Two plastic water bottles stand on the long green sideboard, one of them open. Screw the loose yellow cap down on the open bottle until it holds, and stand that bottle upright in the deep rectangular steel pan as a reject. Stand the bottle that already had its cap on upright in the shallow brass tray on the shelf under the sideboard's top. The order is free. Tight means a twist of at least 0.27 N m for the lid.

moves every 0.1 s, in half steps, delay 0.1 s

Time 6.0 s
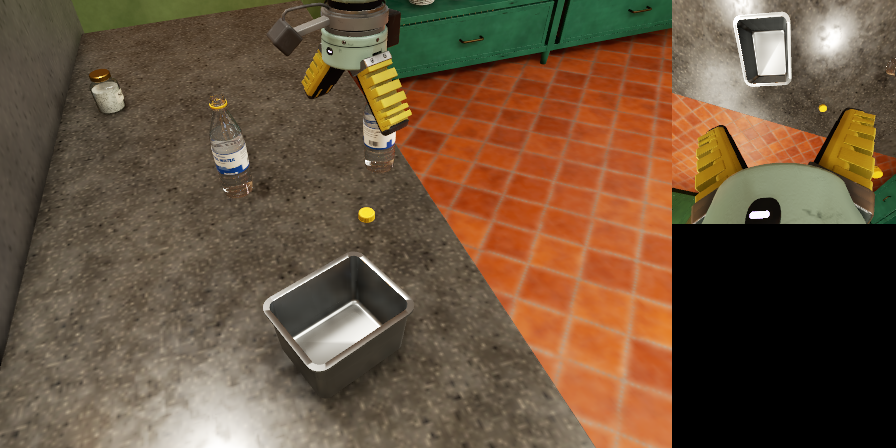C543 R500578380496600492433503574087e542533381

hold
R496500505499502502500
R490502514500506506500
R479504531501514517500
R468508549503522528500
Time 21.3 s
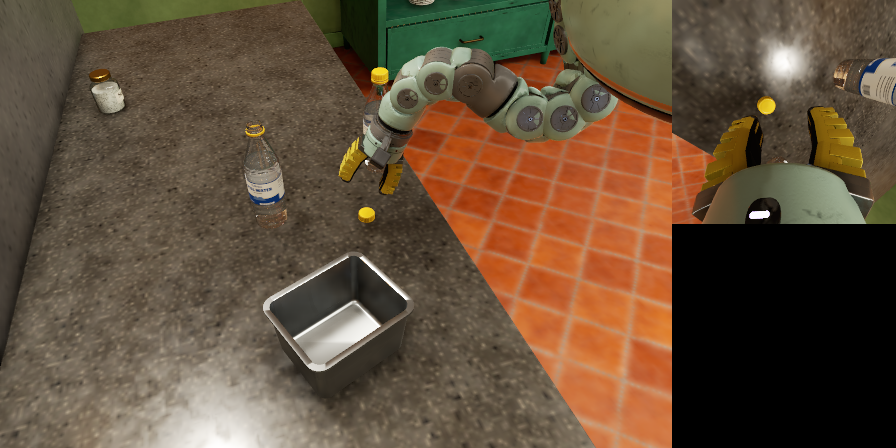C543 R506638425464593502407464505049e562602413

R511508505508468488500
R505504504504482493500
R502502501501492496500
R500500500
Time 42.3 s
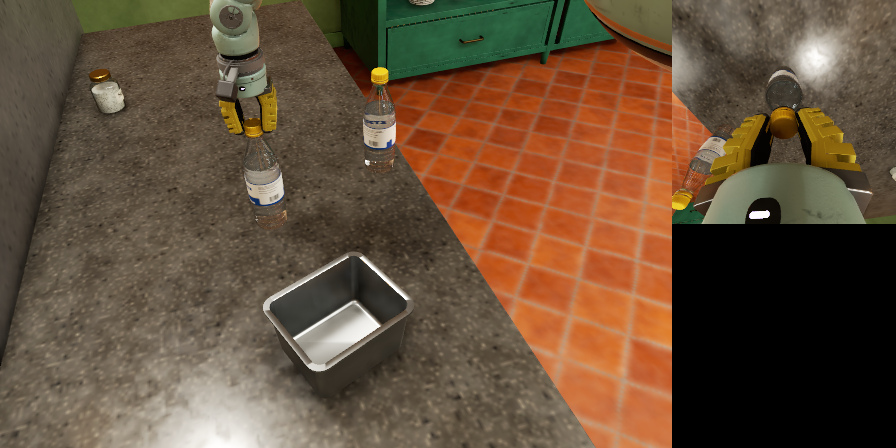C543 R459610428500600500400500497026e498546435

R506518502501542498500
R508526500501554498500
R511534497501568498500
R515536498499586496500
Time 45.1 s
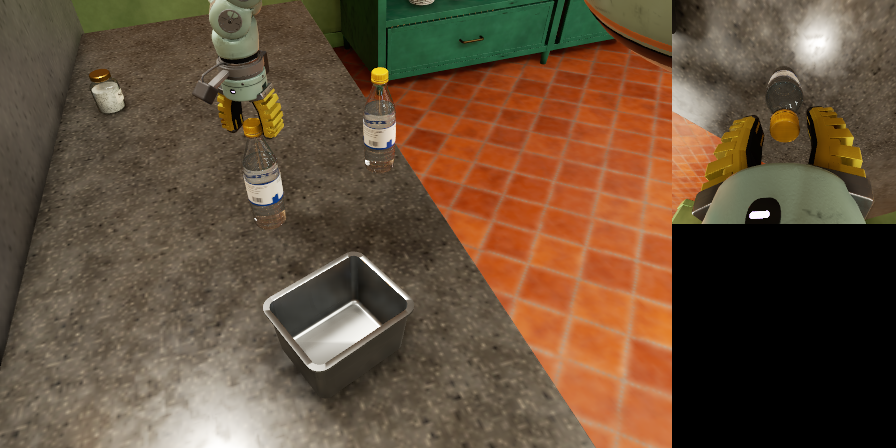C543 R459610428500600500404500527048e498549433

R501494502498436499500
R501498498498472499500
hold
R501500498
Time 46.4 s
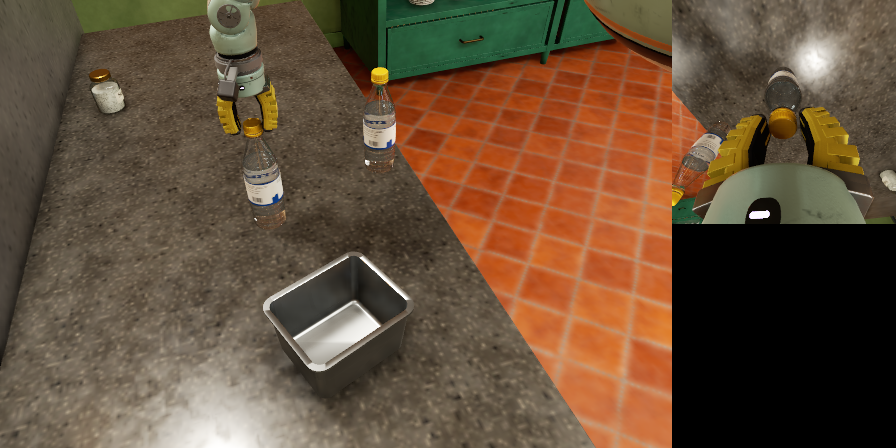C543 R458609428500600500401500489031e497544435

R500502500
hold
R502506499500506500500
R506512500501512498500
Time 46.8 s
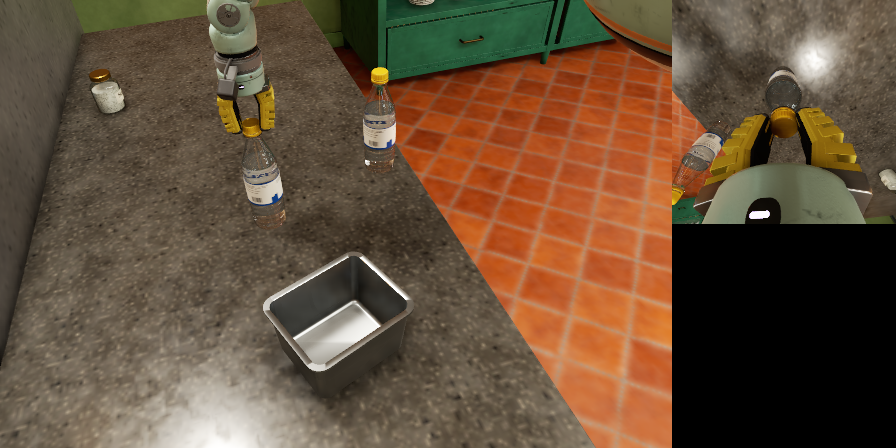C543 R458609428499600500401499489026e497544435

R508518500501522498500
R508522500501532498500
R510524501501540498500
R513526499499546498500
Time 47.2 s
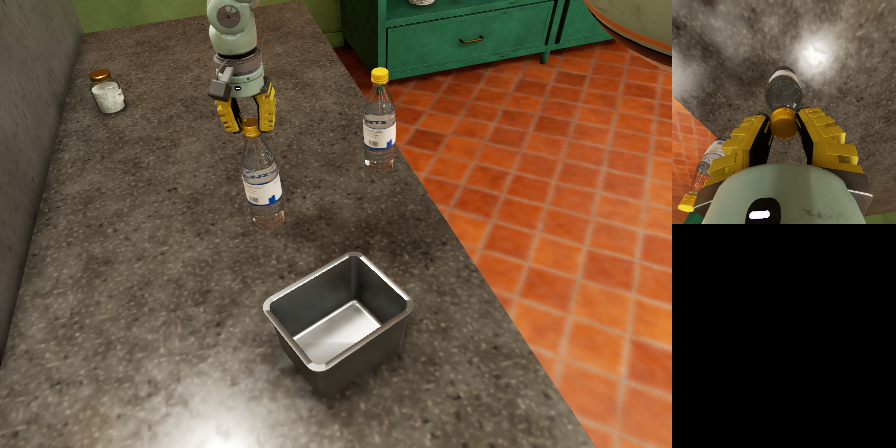C543 R458609428499600500400499506027e497545434

R513526499499552498500
R514524496499558498500e508526494
R512524493499548498500
R510522494499528498500
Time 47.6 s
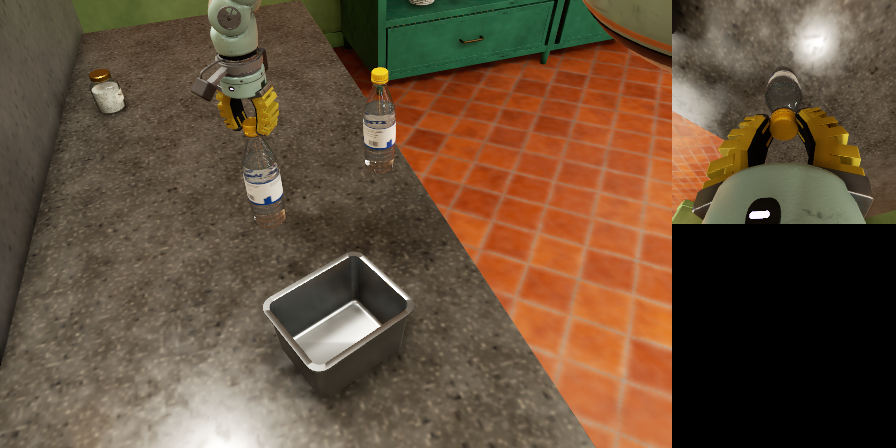C543 R459610428499600500408499540029e499549434

hold
hold
R509524496499514498500
R509526496499530498500
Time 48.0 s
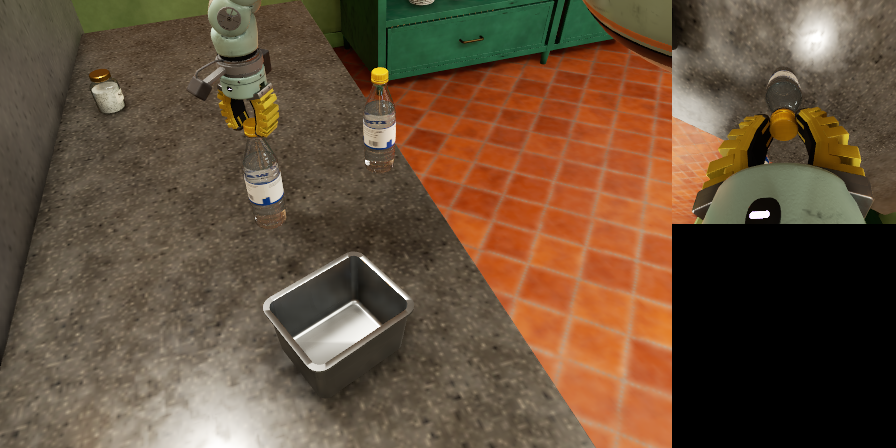C543 R459610428500600500412500547029e499549433

R509528496501544498500
R511528497501552498500
R509526496501556498500
R509524496499556498500
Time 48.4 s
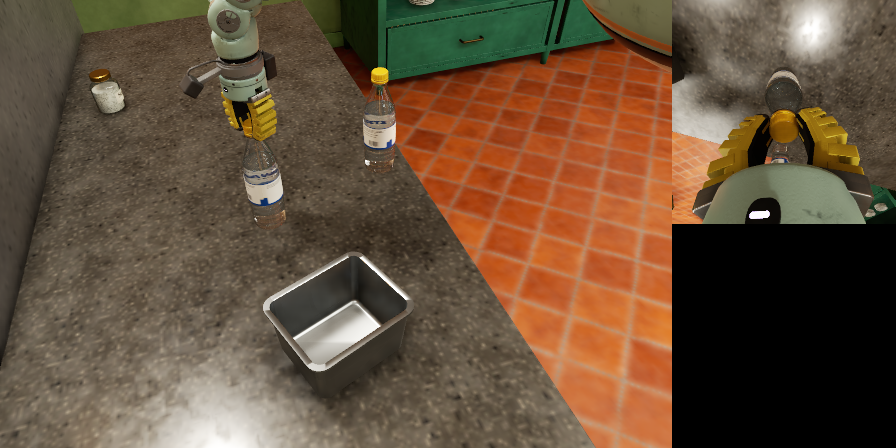C543 R459611428500600500430499571028e499553431

R509522498499538498500
R511522499501518498500
hold
R511522499
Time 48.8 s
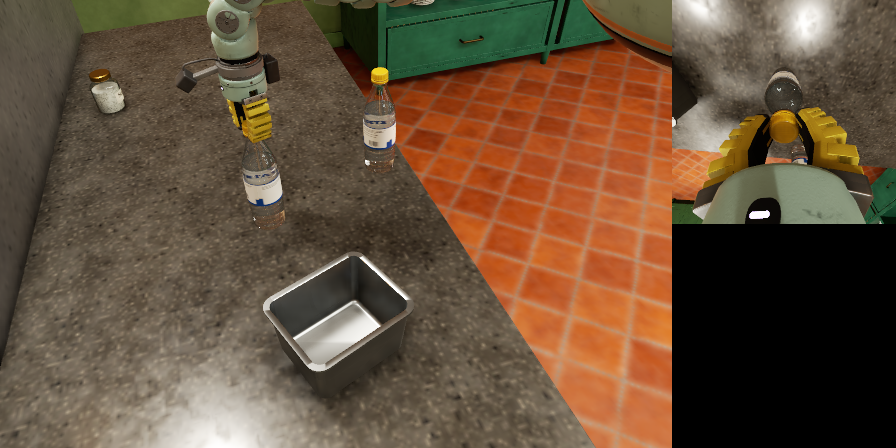C543 R458611428499600500446499584027e500555430

hold
R509516498
R502508499
R500504500500502500518
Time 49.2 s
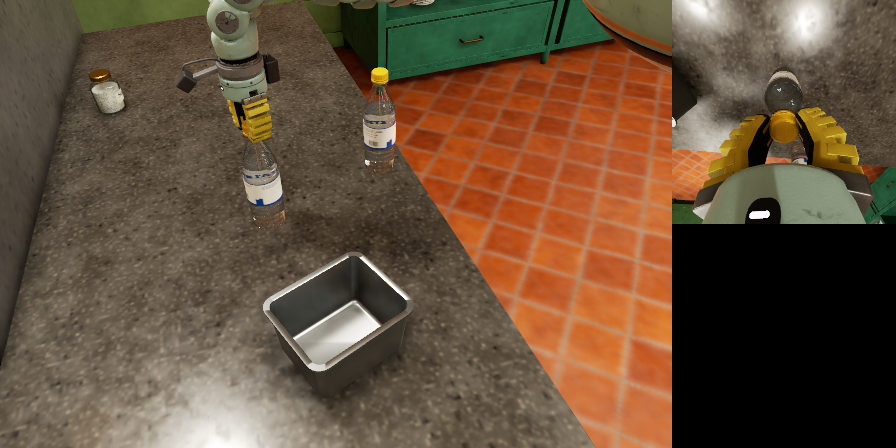C543 R458611428499600500446499584027e500555429

R500504500
hold
hold
hold
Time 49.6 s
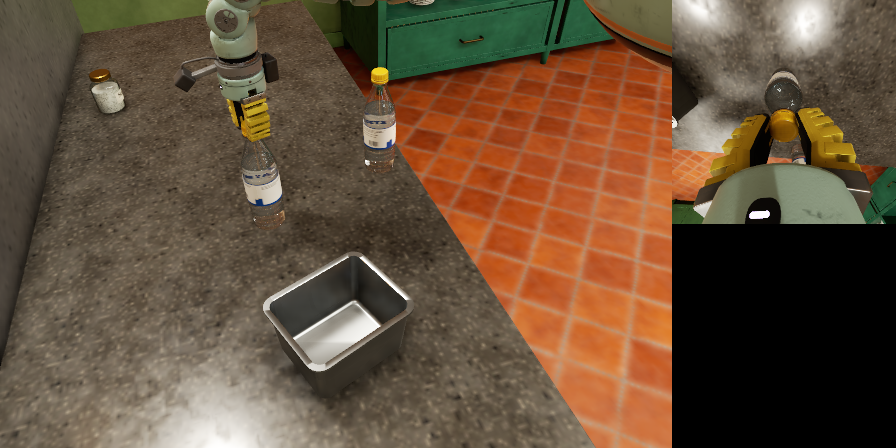C543 R458611428499600500447499585027e499554430

hold
hold
hold
R502502501501480498500
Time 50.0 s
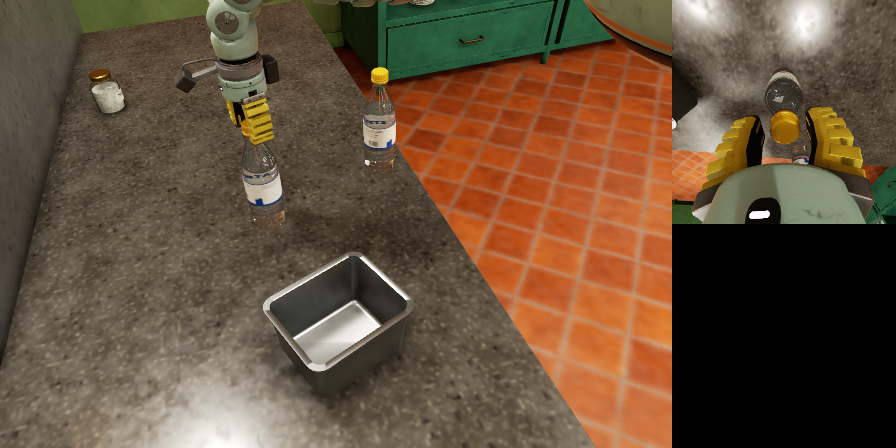C543 R458611428499600500447499585047e499555430

R500498500501446498500
R499496502500418500500
R498494499500408500500e492460521
R499496502500408500500
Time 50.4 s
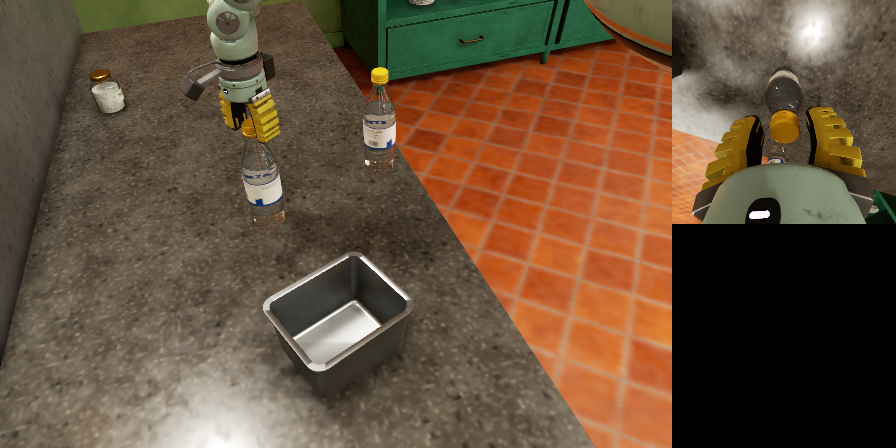C543 R458611428500600500418499557047e499552431

R501496502500408500500
R502496501498426499500
R500498500498460499500
hold
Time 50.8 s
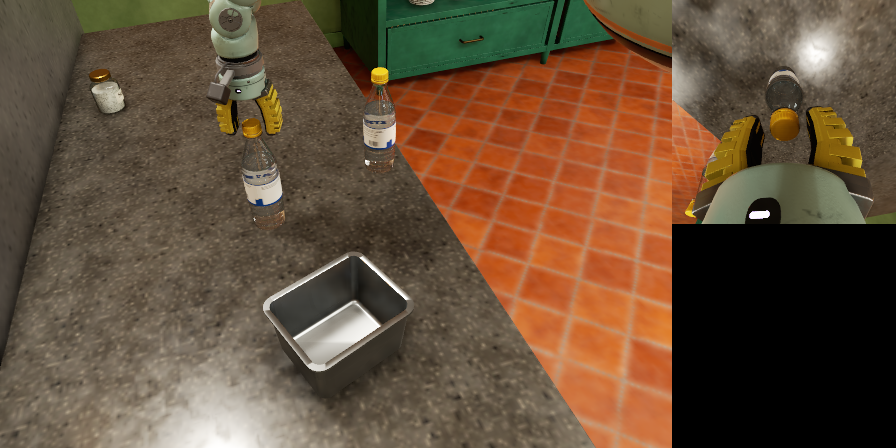C543 R458610428499600500400499505047e497545435

hold
hold
R498500499
R496500499500500500460
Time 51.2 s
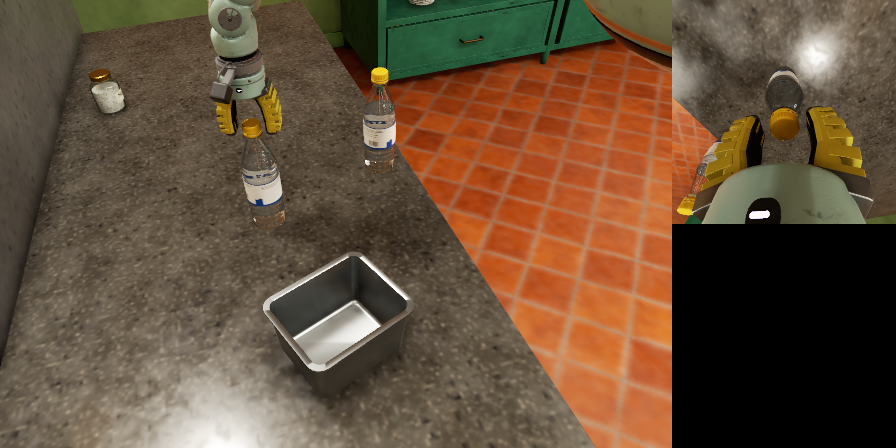C543 R458610428500600500400500503047e497545435

R497500497500500500460
R499500498500500500460
hold
R500500500500500500460
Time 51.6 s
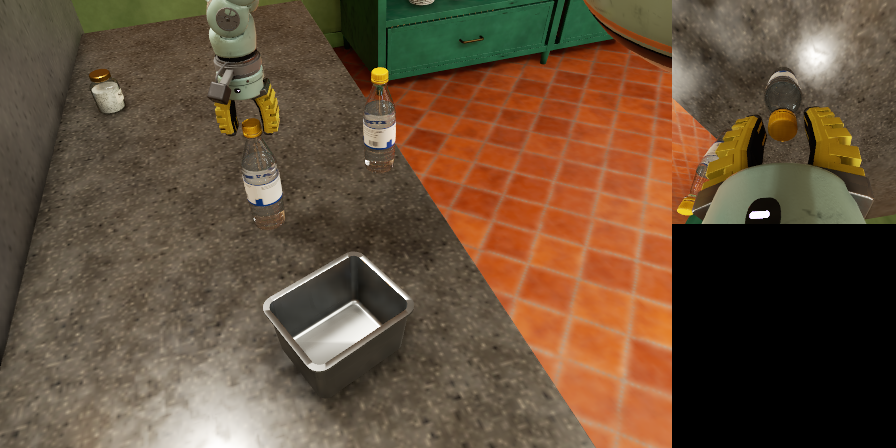C543 R458610428500600500400500503040e497545434

R500500500500500500464
hold
hold
R500504500500502500500
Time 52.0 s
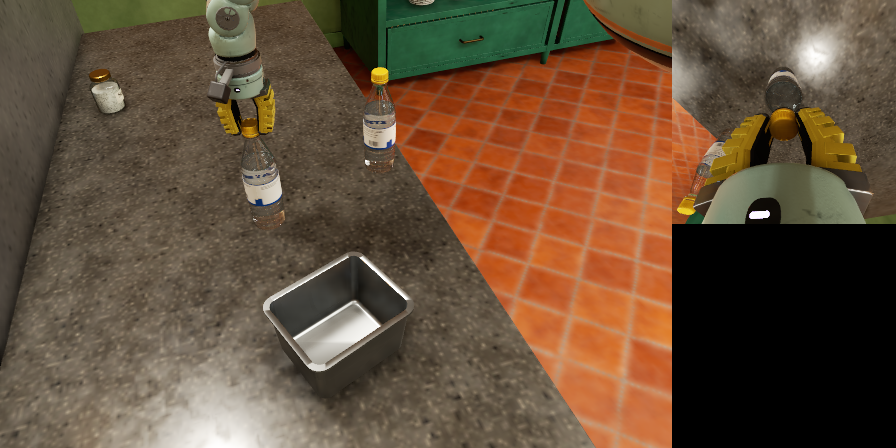C543 R458610428500600500400500503026e497545434

R502508499500508500500
R504512499501516498500
R506516500501526498500
R508520500501538498500
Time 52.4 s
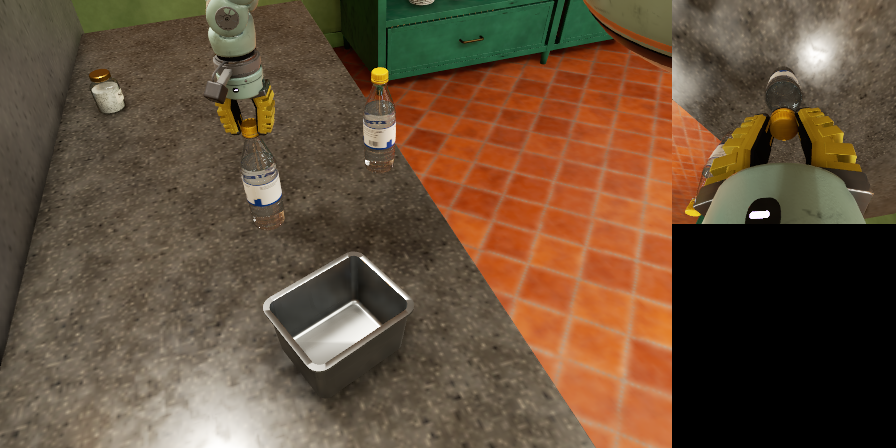C543 R458610428500600500401500510025e497545434

R510526501501556498500
R512532501501572498500
R515532498501580498500
R515532498501576498500
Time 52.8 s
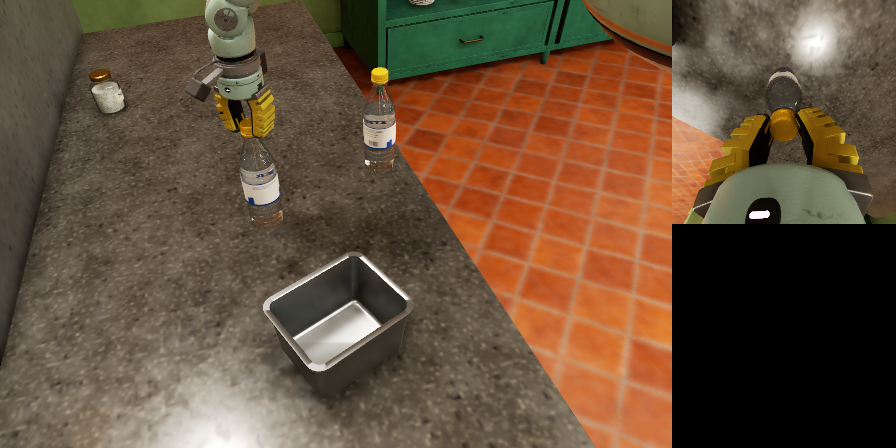C543 R457610428499600500412499548026e498549433

R514530496499550496500
R511528497499522496500
hold
hold
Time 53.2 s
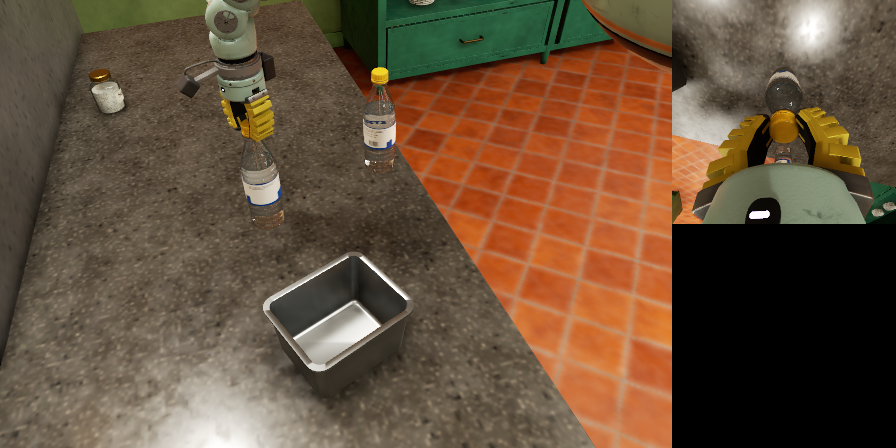C543 R458611428500600500430500571028e499553431

R507514498501502498500
R501506498500502500513
R500504500
hold
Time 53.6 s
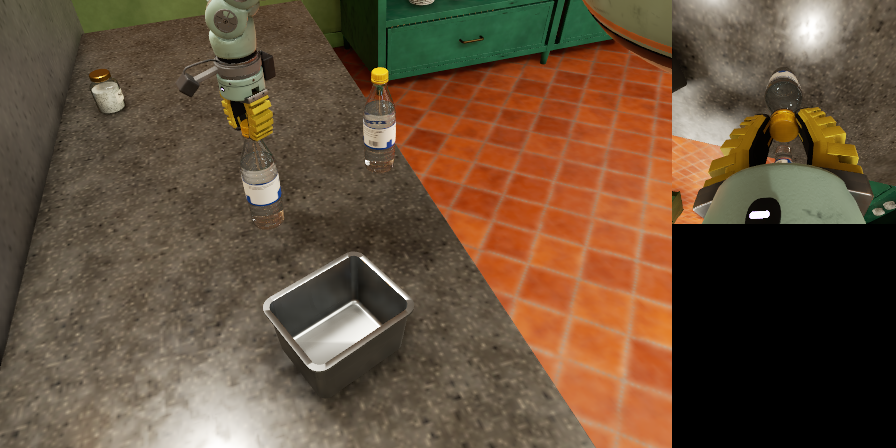C543 R458610428499600500430499571026e499553431

hold
hold
hold
R498496499500494500500
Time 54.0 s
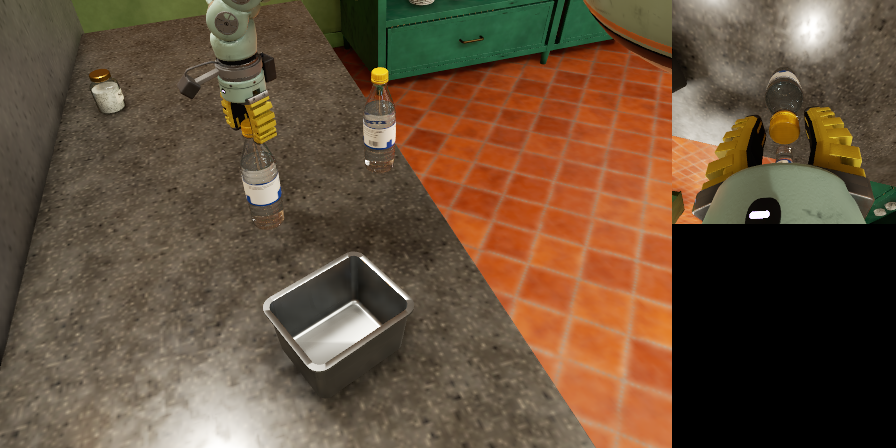C543 R458611428500600500430500572046e498553431

R500486500500462500500e497474512
R500474500500426500500
R499466504500406500500
R500466500501406498500
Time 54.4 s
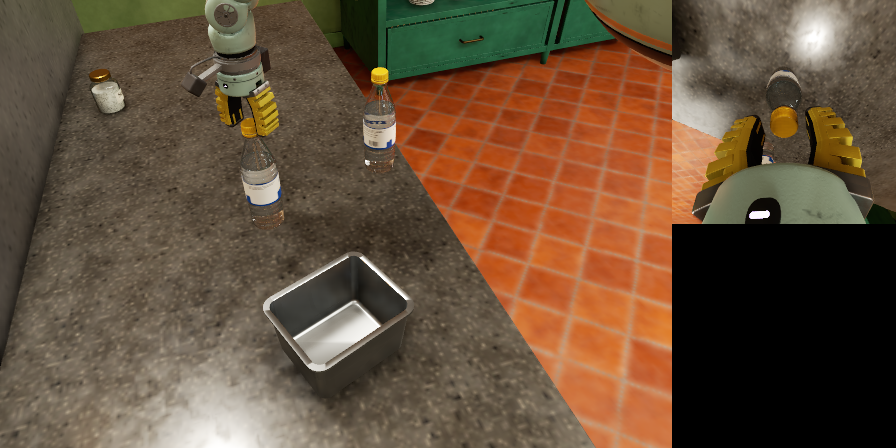C543 R458608428500600500410500544046e498548433

R500478500500438500500
R502490501
hold
hold
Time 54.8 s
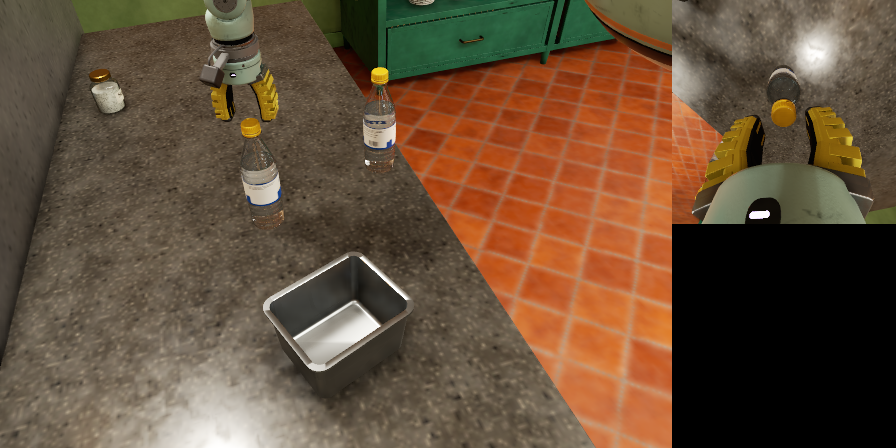C543 R458604428499600500400499510046e497542435

hold
R500502500501500498469
R498502499
R499502498500500500500
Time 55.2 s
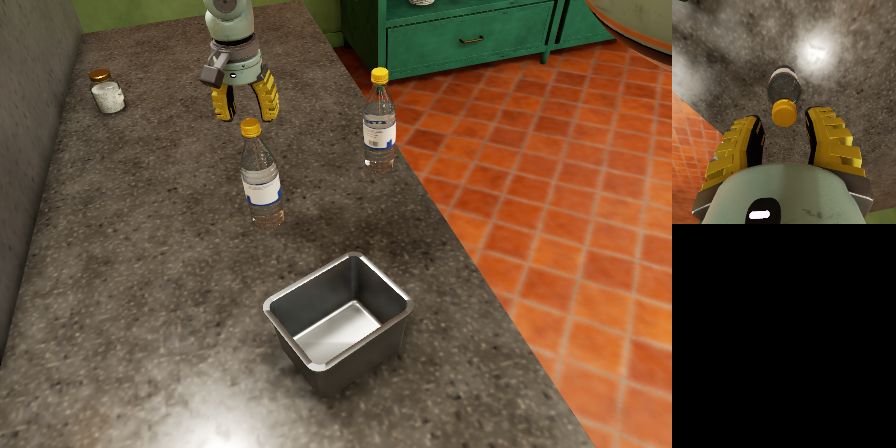C543 R458604428500600500401500510046e497542435

hold
hold
R500500500
hold
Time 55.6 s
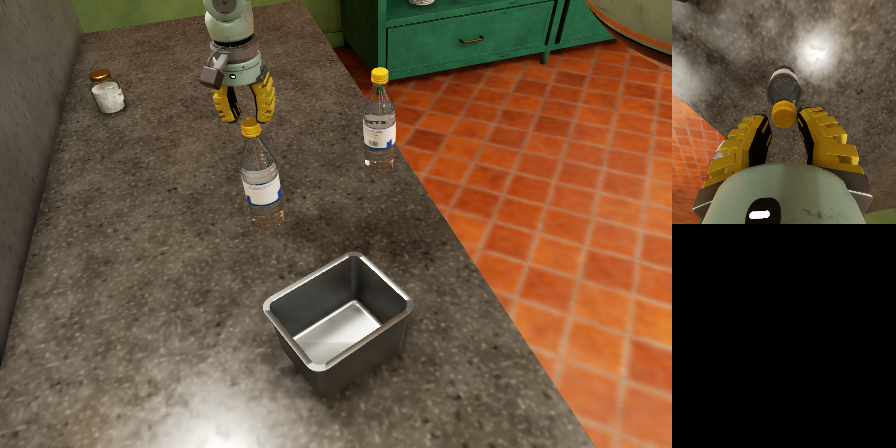C543 R458604428500600500401500510027e497542435

hold
hold
hold
R500504500
R500510500
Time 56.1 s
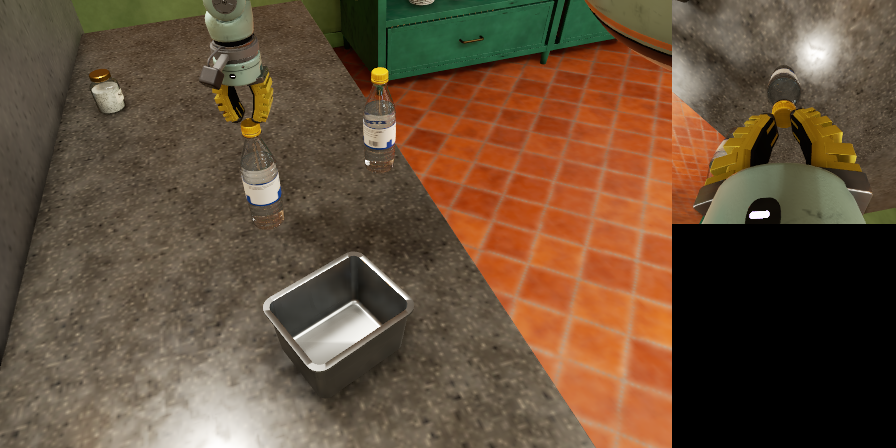C543 R458604428500600500401500510017e497542435

R502516501
R504516499
R504512501
hold
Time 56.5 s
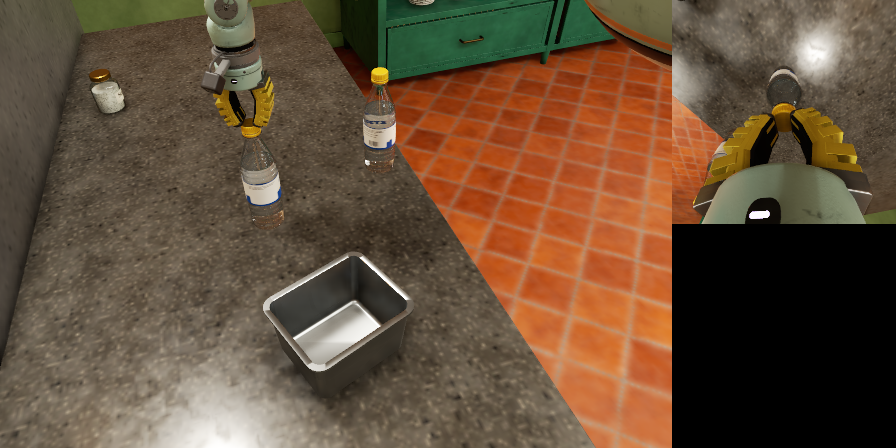C543 R458606428499600500401499510017e497543435

hold
R506516500501504498500
R508524500501510498500
R511528499499518498500
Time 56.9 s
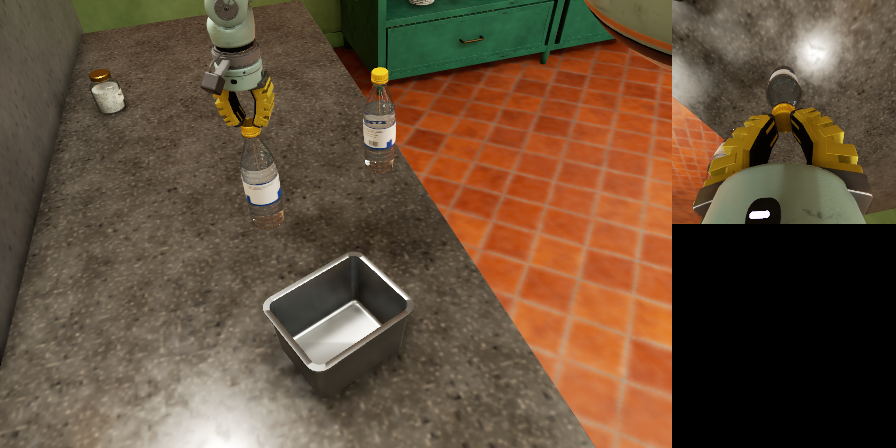C543 R458606428499600500401499511017e497543435

R513530499499528498500
R515532500499542496500
R515532500499552496500
R515530498499546496500
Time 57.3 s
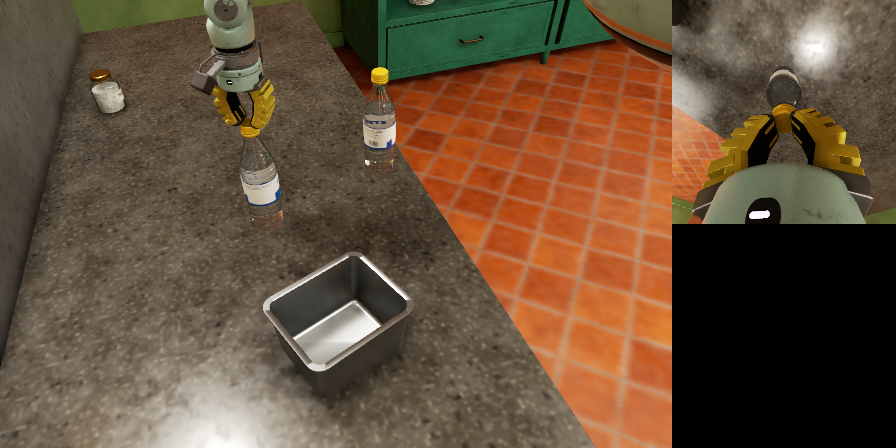C543 R457607428499600500405499532018e498545434

R515532498499532496500
R516530496499524496500
R516530496499524496500
R514530496499524496500
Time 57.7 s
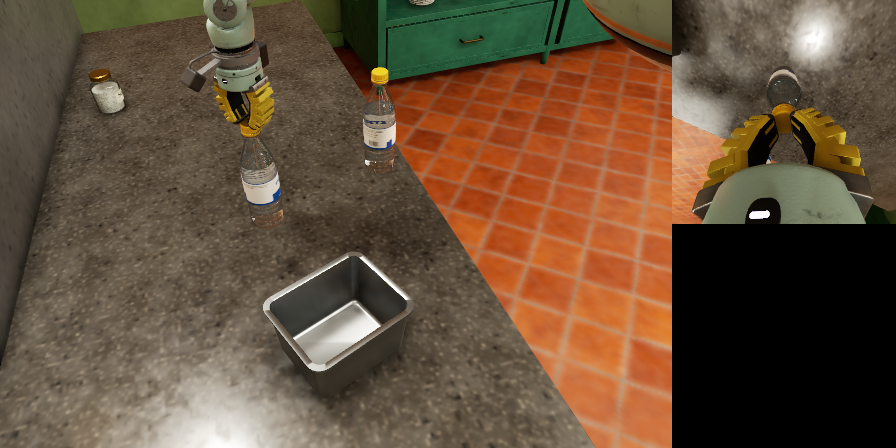C543 R458607428499600500413499550018e498548433

R514530496499522496500
hold
hold
R513530497
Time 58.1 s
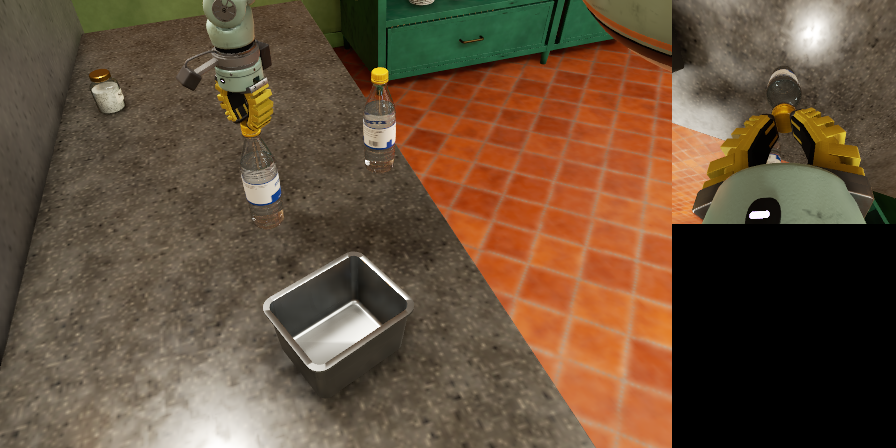C543 R458607428500600501420499560017e499549432

R507504498500500500500
hold
hold
hold
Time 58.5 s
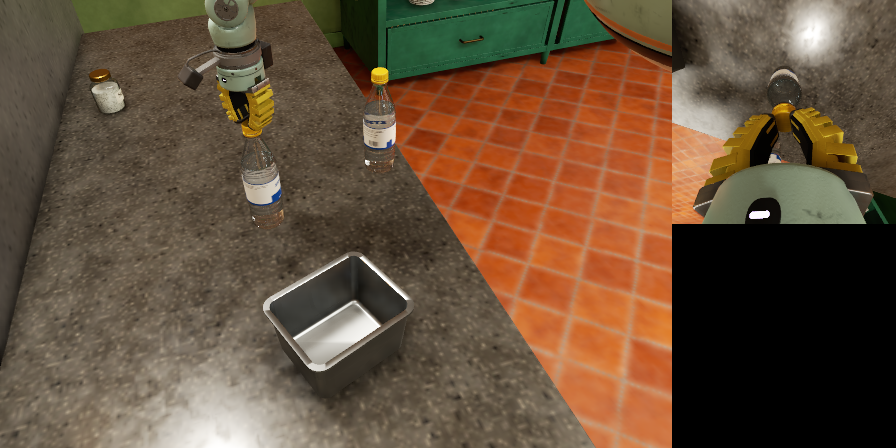C543 R458606428499600501420499560016e499549432

R502508499
R502506499499500498500
R501502498497500497500
R501500498497500497538
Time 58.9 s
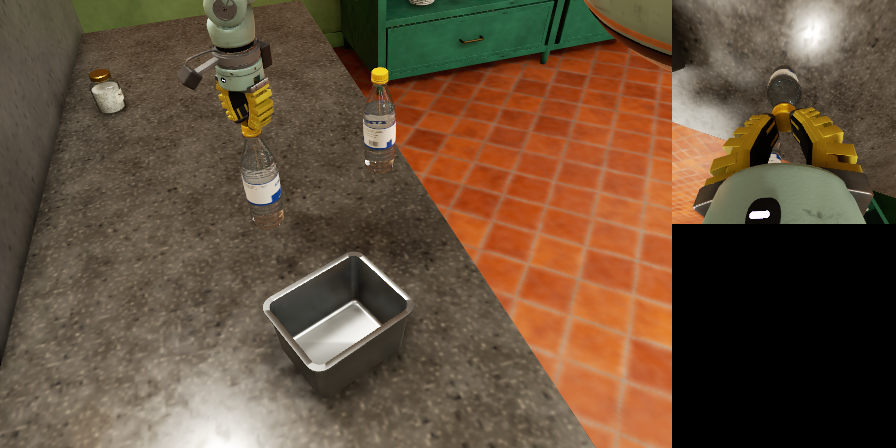C543 R458606428500600501420500560016e499549432

hold
hold
hold
hold
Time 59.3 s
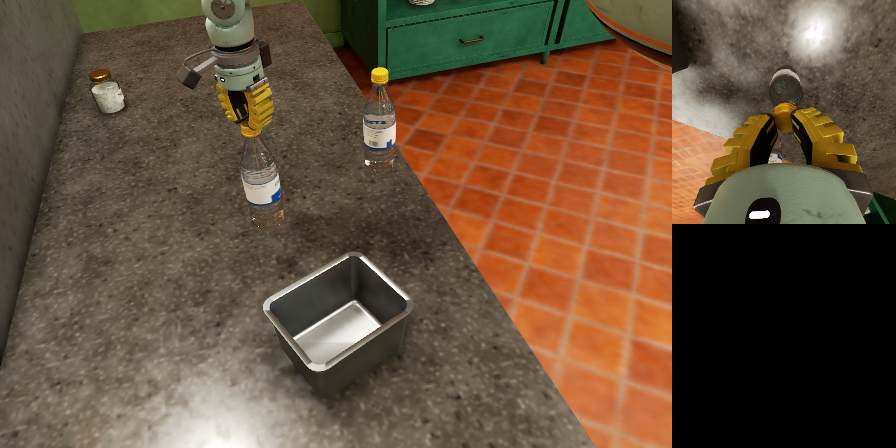C543 R458606428501600500420501560023e498548433

hold
hold
hold
hold
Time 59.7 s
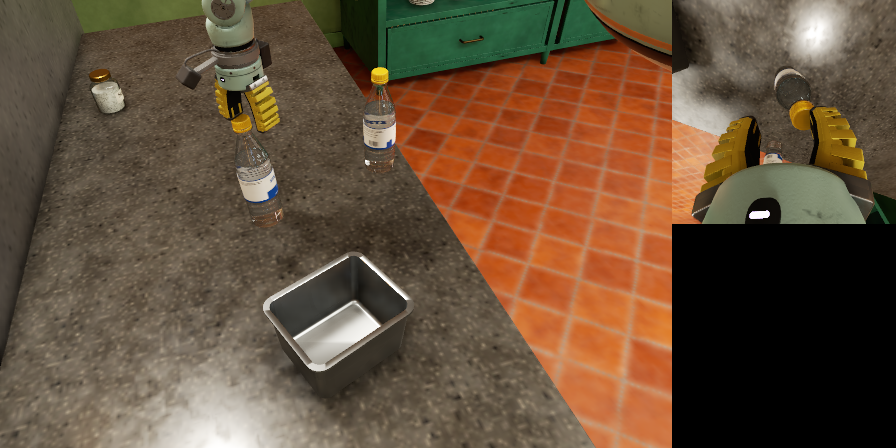C543 R458606428501600499420501560056e498548432

hold
R500502500499504502500
R500504500501510504500e510502503
R502510501499520510500
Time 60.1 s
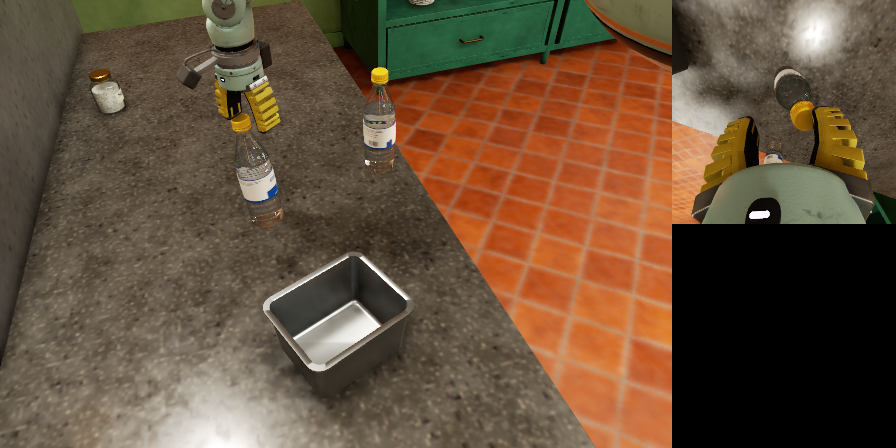C543 R458606428500600499421500561057e498548432

R500512500497532520500
R501514496493542525500
R499514496492548529500
R496514499489552532500
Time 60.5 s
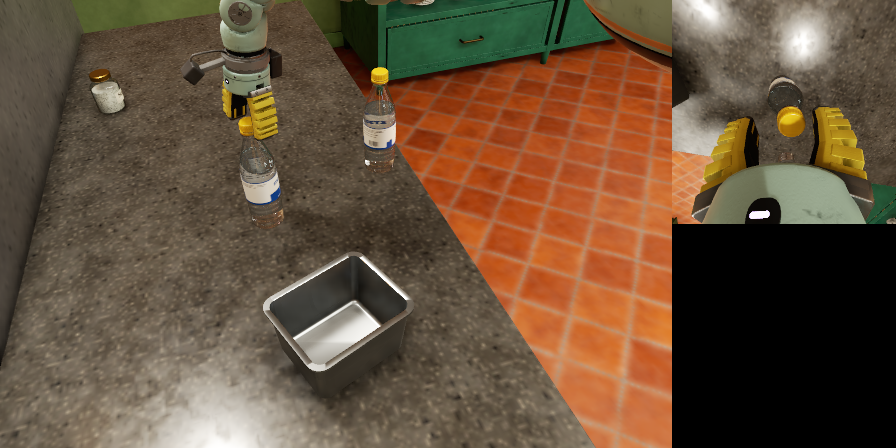C543 R458608427486599498438493578057e505554431

R498516499485556533500
R500518500481556532500
R500516500481552532500
R500514500482544526500
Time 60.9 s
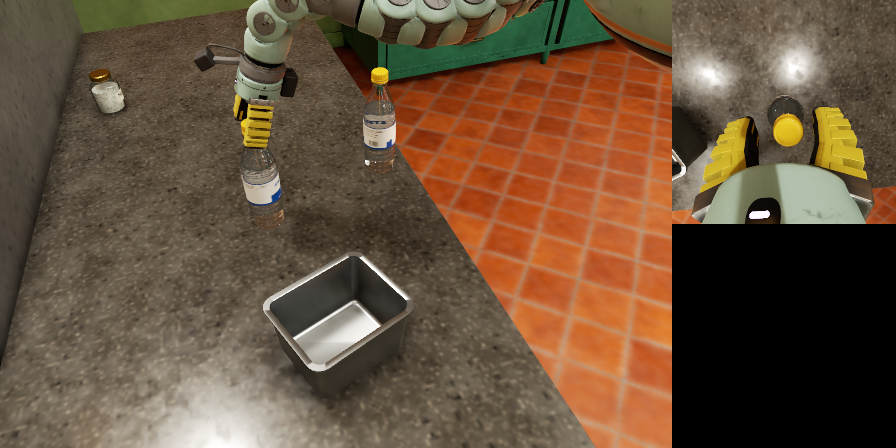C543 R458611428464593496474494596057e515564420

R500510500486530519500
R498506499492518512460
R500502500496508507460
R501502498499502502460
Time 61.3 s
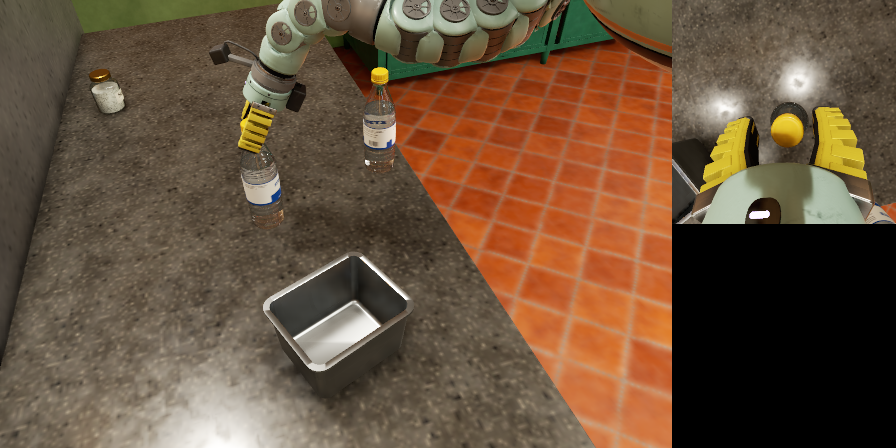C543 R458613428452588497494500600057e521568414

R498500499500500500500
Re497516503
R500500500500500500460
R500498500500500500460
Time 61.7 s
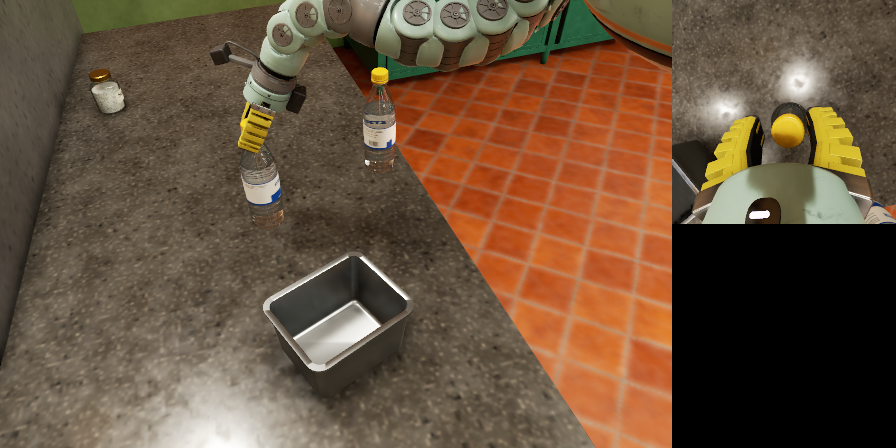C543 R458613428452588497495500600043e521569414

R501500498500500500461
hold
hold
hold
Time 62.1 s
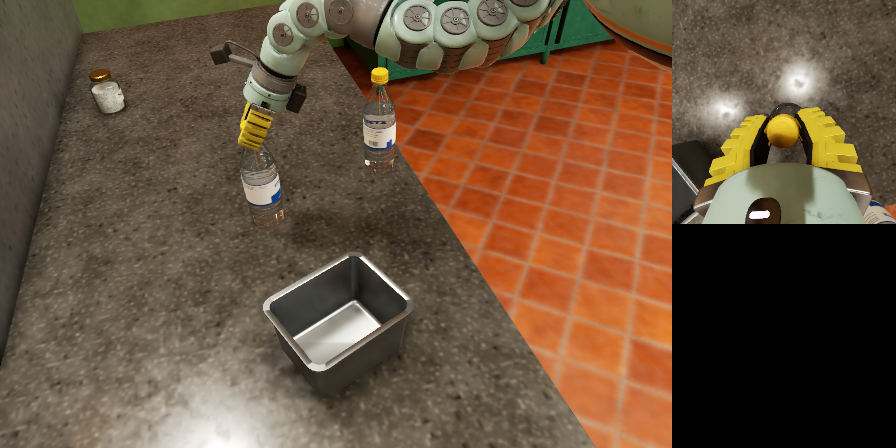C543 R458613428452588497495500600026e521570414

hold
hold
R500498500
R500492500
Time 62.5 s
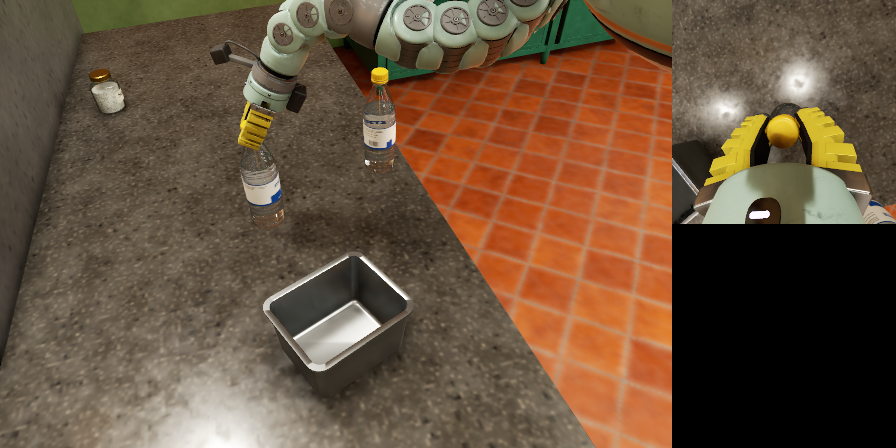C543 R458613428452588497495500600025e521570414

R500478500
R498464499e497492497
R501448496499496502500
R508438486500490500500
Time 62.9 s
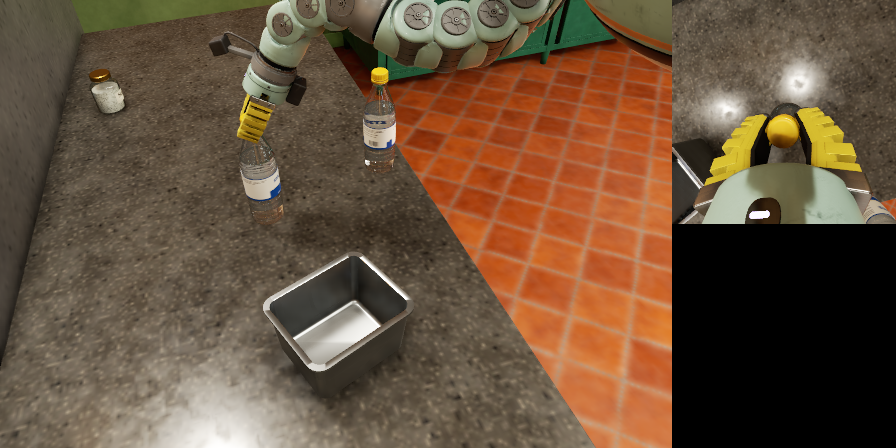C543 R458609427452588497494501600025e521569414

R521440471500480500500
R534450451500470500500
R546466440500464500500
R550474433500460500500
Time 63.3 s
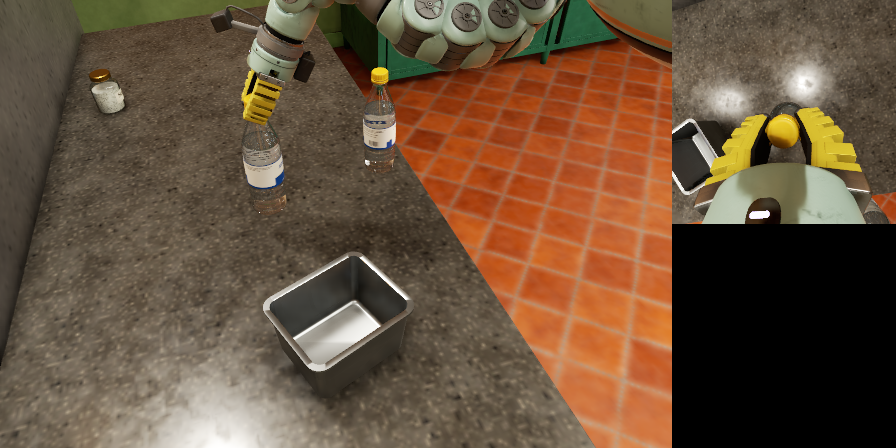C543 R464598421452587489479501598025e522564409

R549478429501458498500
R548474424500458500500
R545468421500462500500
R543464414500464500500e524476451
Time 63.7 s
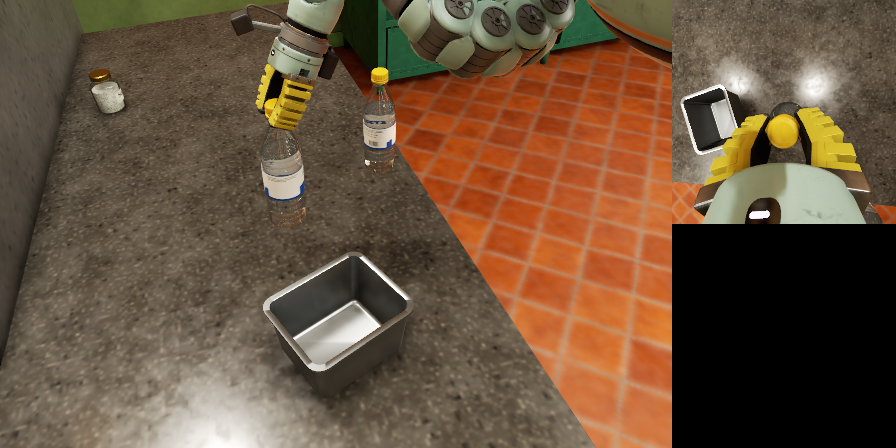C543 R474593407457587476453501588025e528562400

R531458413500470500500e521464448
R523456409500476500500e521458446
R519458410500480500500e520462452
R522464406500480500500e525470455
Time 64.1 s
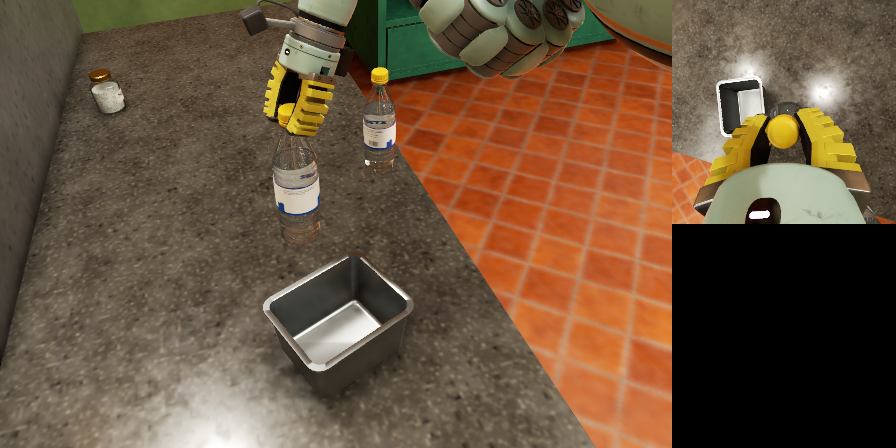C543 R480585389463587469437501578024e532556390

R526474408500478500500
R530482407500476500500
R531488411498474501500
R531492417498474501500
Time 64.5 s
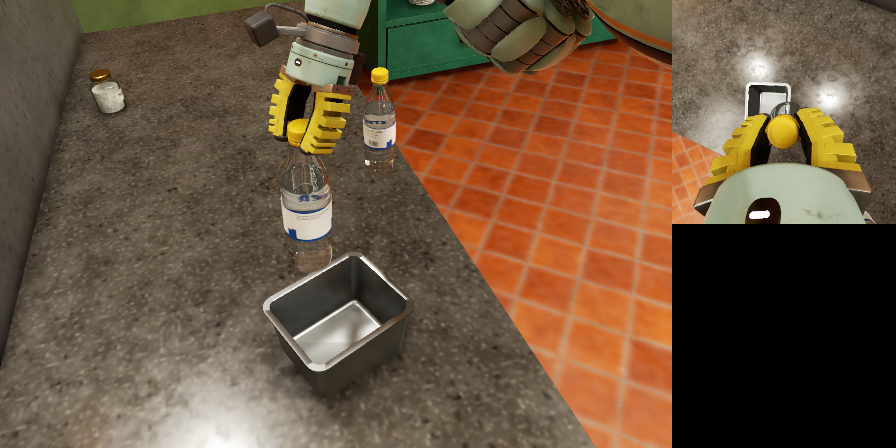C543 R485581373467588465427501569024e538551382

R530496431498476499500
R524498444500480500500
R514498464500488500500
R508496479499492502500
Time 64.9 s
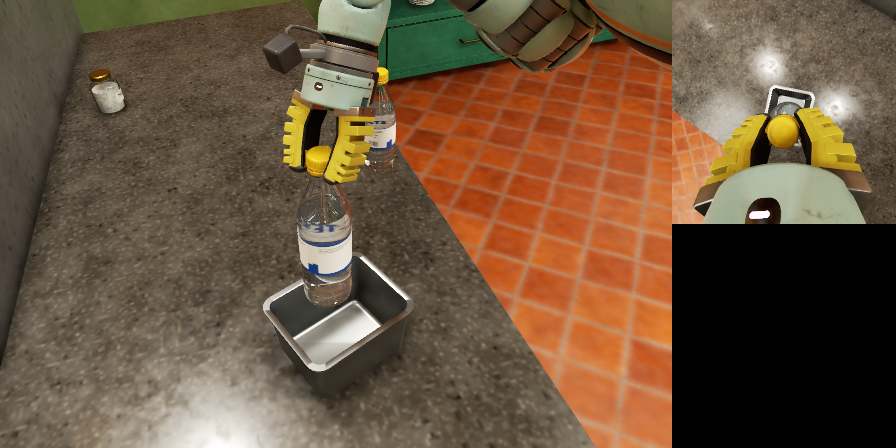C543 R491581357474587459416501555024e542549377

Re492516498
hold
R498498499
hold
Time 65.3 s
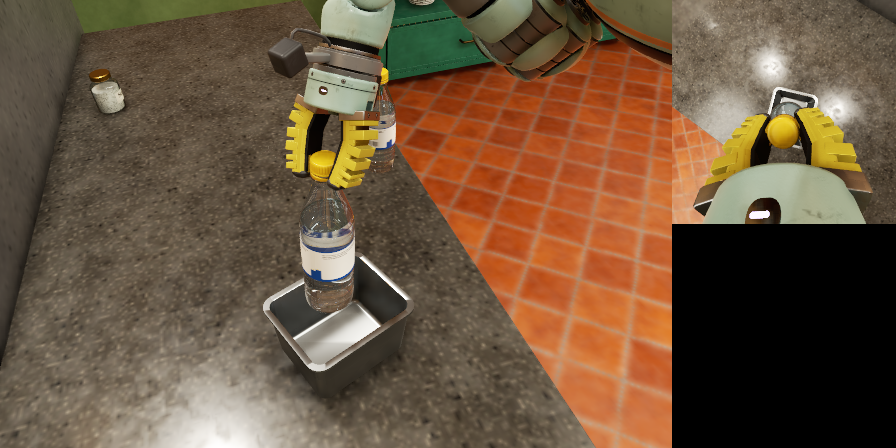C543 R492580355474587458415500553024e542552377

R500498500
R499500502
R499506502
R500518500
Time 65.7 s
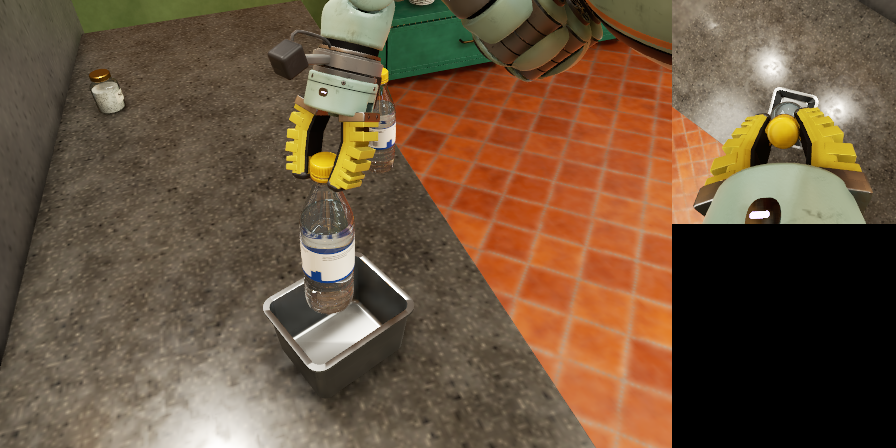C543 R492581355475587458415501553024e542552377

R500530500e500528506
R500544500e502538509
R500554500e507542510
R502562501
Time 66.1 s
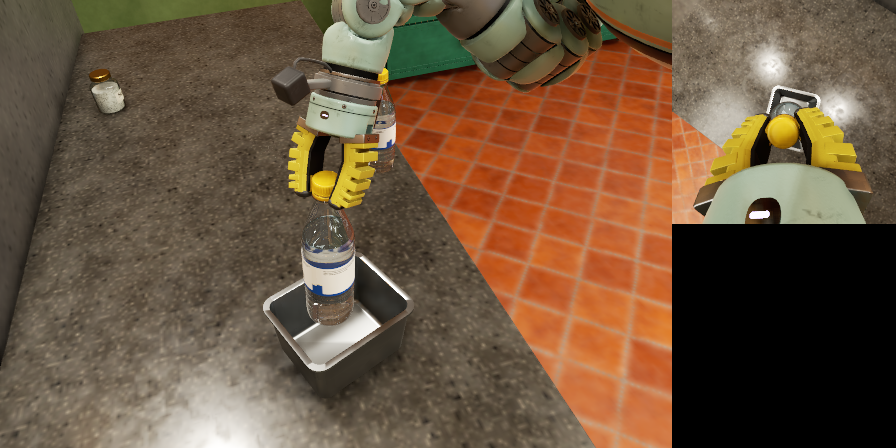C543 R492588355475587458415501553024e542557378

R502562501
R502564501
R500564500e506542516
R500554500498500499500e501540517
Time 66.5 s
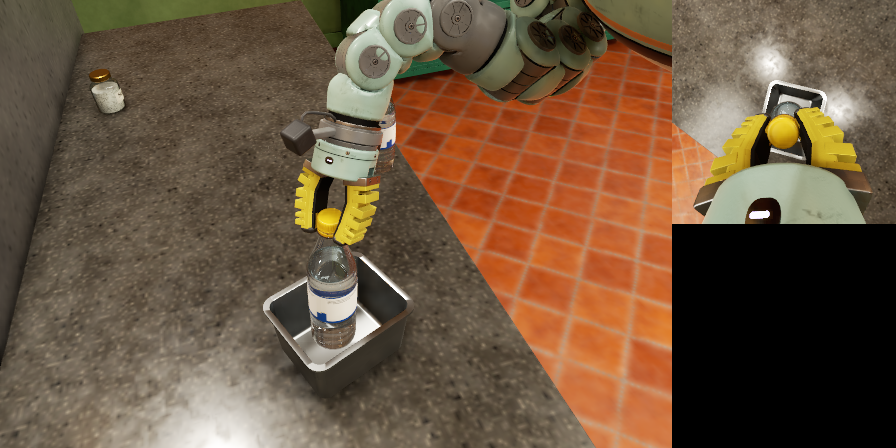C543 R492602355475587458415501553024e544565380

R501542502
R502528501
R498518499
R499512502
